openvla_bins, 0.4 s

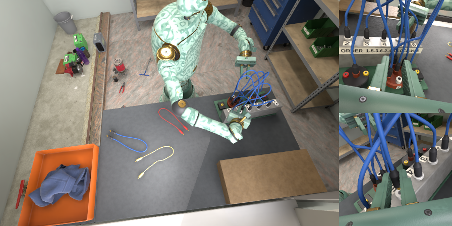R 414 -26 959, 48 -62 62, 87 41 -26, 14. L 456 -221 1025, -11 98 -16, -99 -9 13, 22. Base. Camera 1028, -7 -45 -89

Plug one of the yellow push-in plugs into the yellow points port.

129 132 135 127 127 128 0 128 128 128 128 128 128 52 128 128 128
